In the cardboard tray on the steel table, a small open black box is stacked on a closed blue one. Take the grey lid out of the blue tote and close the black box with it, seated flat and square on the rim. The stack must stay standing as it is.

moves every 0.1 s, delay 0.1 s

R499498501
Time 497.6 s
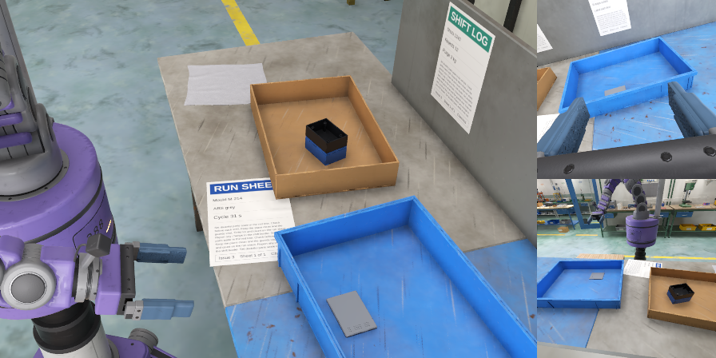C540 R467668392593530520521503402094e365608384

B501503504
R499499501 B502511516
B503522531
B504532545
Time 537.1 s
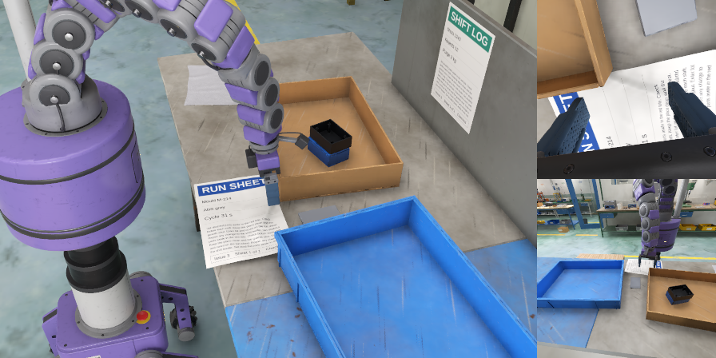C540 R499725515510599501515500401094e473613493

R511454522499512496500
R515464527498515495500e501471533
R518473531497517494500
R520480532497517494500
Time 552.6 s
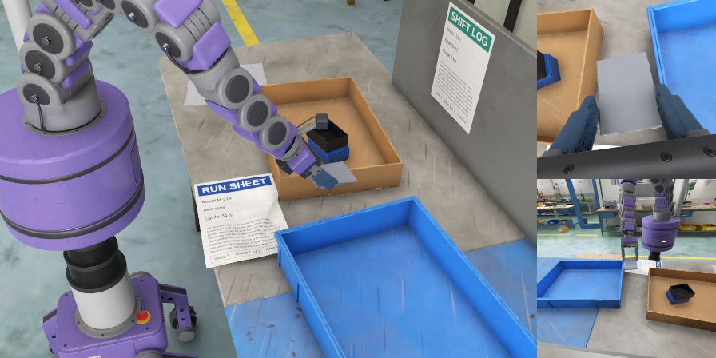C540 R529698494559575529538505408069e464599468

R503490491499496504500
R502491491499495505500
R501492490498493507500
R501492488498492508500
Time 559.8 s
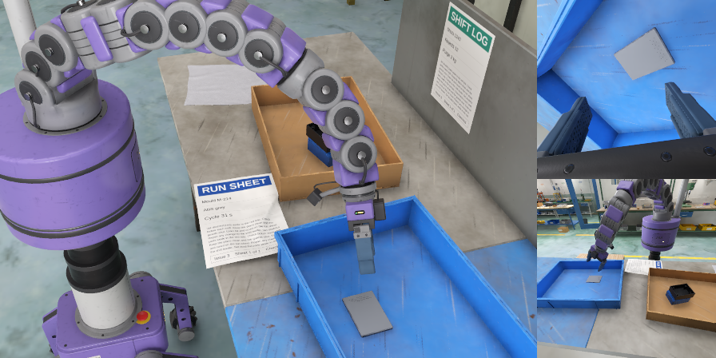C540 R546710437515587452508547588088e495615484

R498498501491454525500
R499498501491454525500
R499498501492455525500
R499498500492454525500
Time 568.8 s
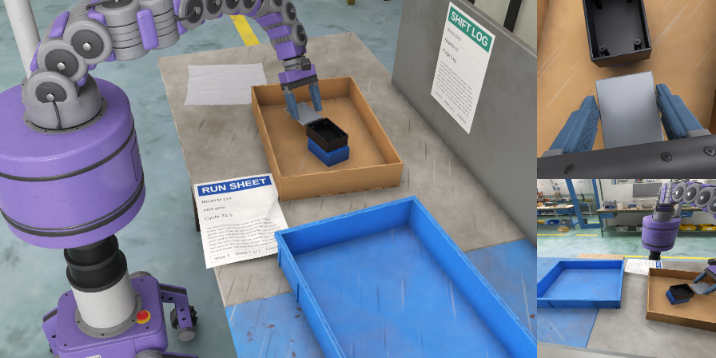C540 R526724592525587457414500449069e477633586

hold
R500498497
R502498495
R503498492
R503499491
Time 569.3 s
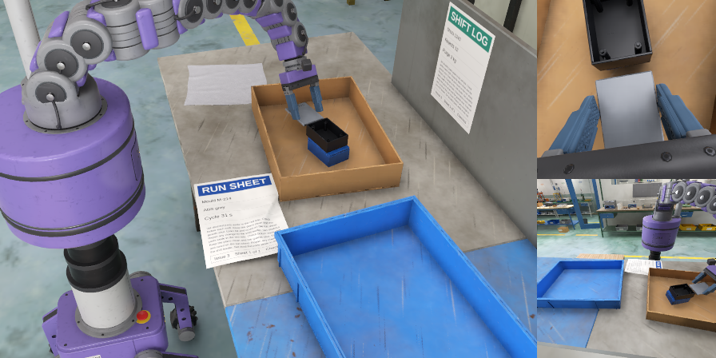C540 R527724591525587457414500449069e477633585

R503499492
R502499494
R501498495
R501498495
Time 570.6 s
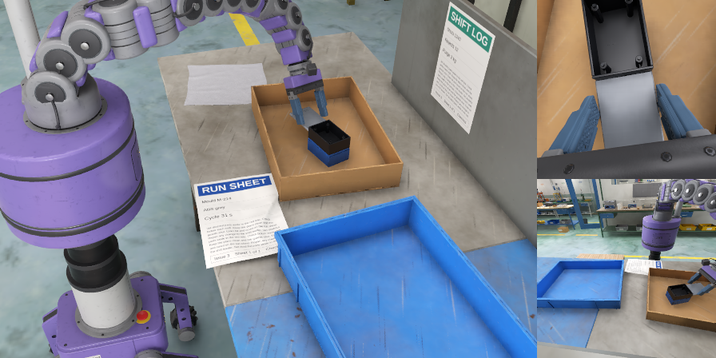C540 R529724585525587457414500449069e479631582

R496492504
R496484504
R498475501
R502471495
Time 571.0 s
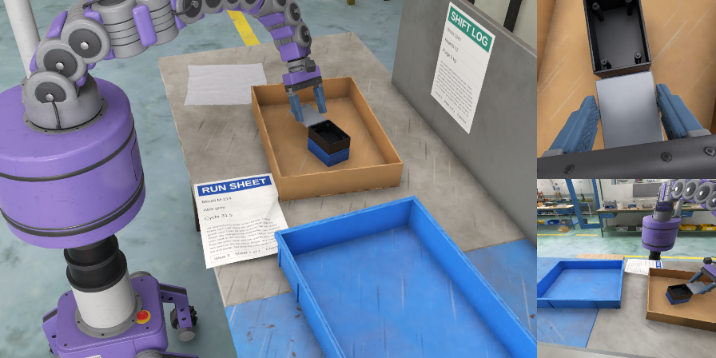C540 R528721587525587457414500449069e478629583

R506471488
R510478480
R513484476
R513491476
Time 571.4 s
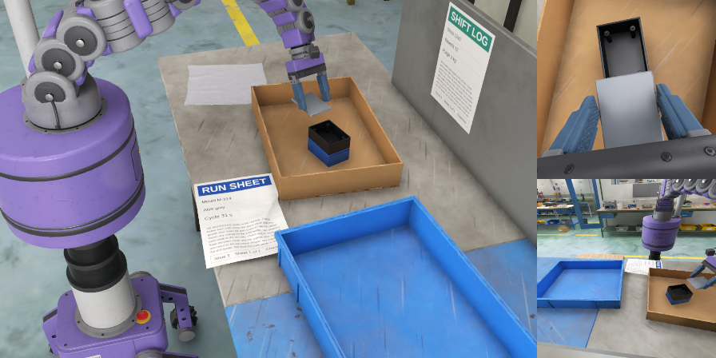C540 R531710582525587457414500449069e477619581

R512496479
R509498484
R505499490
R501499495
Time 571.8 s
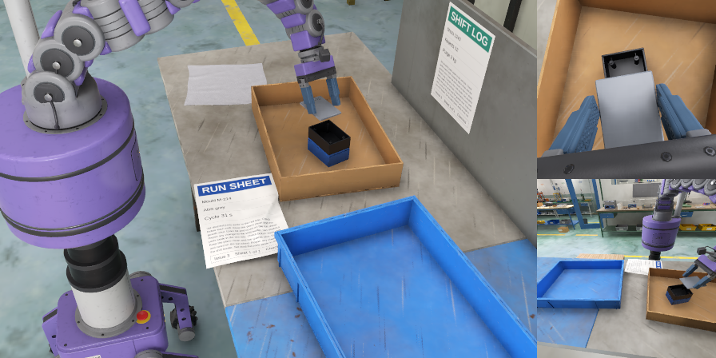C540 R536708574525587457414500449069e481617576

hold
R499498498
hold
hold
hold
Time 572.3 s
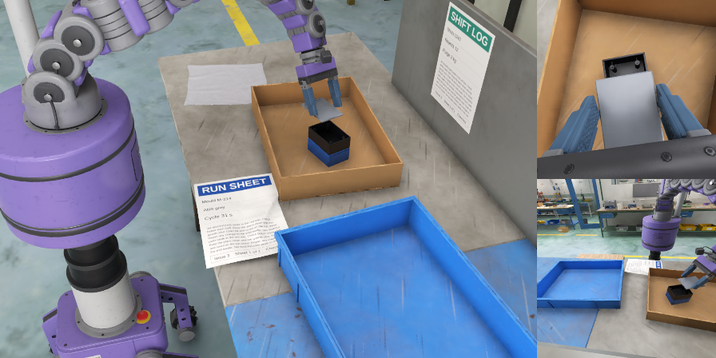C540 R537708572525587457414500449069e481617575

R502501495
R505505490
R508510483
R510514480
R508515483
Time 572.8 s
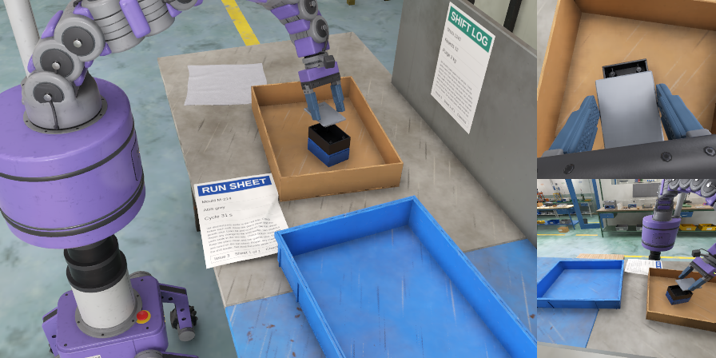C540 R539711569525587457414499449069e483619573

R505514489
R503510494
R501507497
R499504499
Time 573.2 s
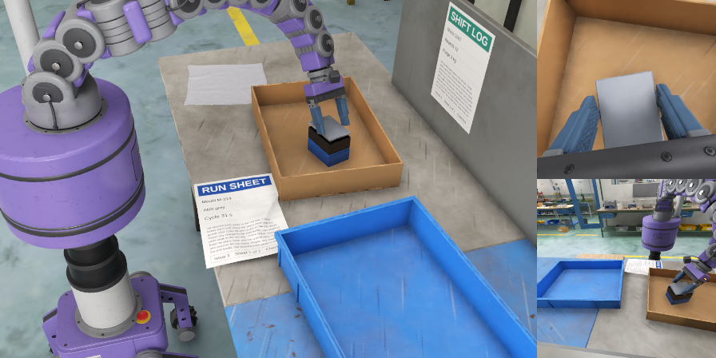C540 R542718563525587457414499449069e487624569

R499502499
R499500499
hold
hold
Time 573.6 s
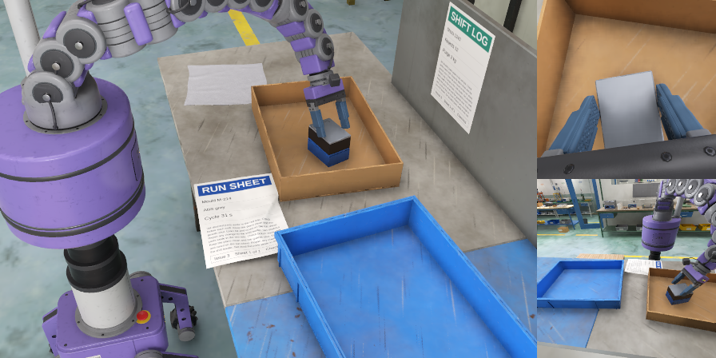C540 R542720563525587457414500449069e487625569

R499499499500500500516
hold
hold
hold
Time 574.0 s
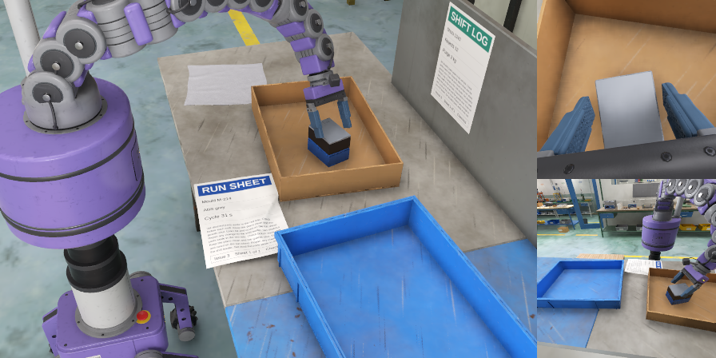C540 R542720563525587457414500449085e487625569

R499495499
R499489500
R497479503
R495468505
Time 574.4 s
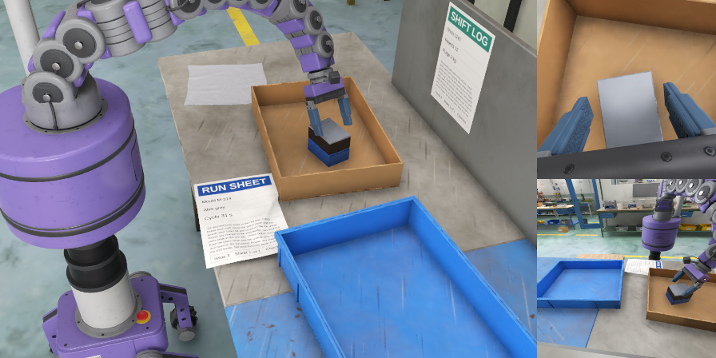C540 R542717564525587457414500449085e486624569

R494461508
R492460512
R491461514
R491465513
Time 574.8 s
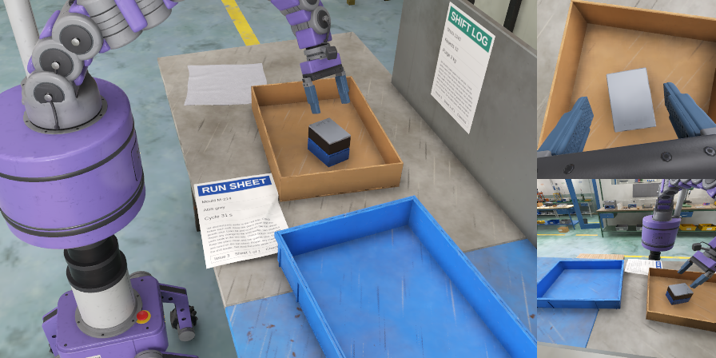C540 R539701569526587457414500449085e482612573

R492474510
R495482507
R497490503
R499495500
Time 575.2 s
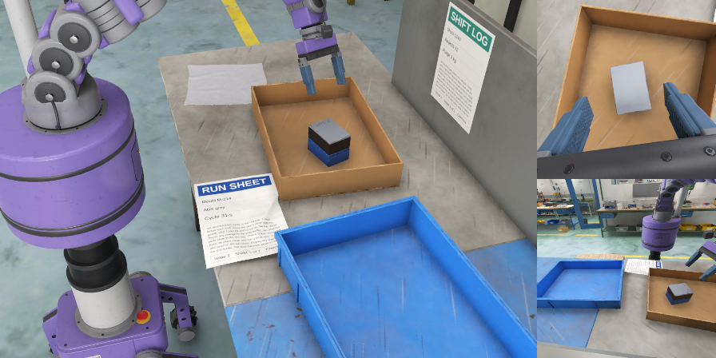C540 R536691573525587457414500449085e477604576

R499498499
hold
hold
hold
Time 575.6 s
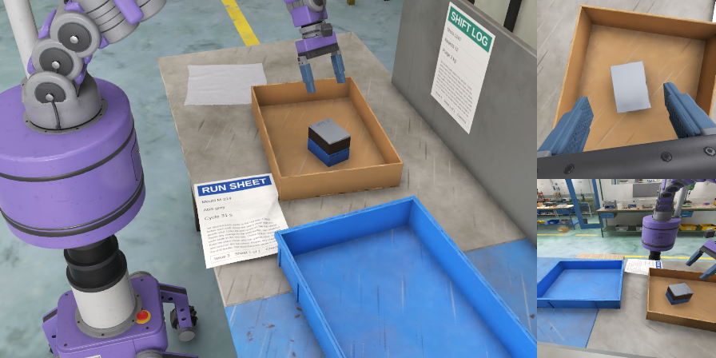C540 R536691573525587457414500449085e477603576

hold
hold
hold
hold
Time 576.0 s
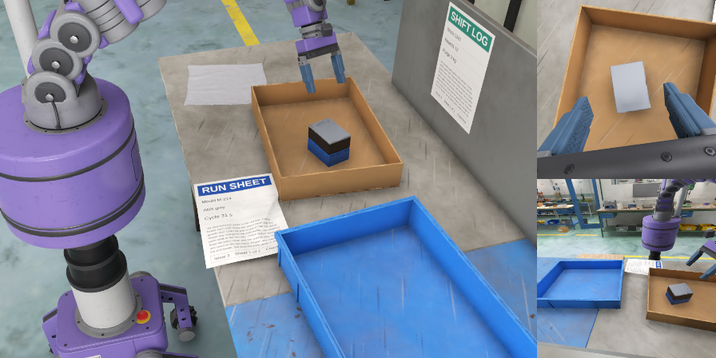C540 R536691573525587457414500449085e477603576

done
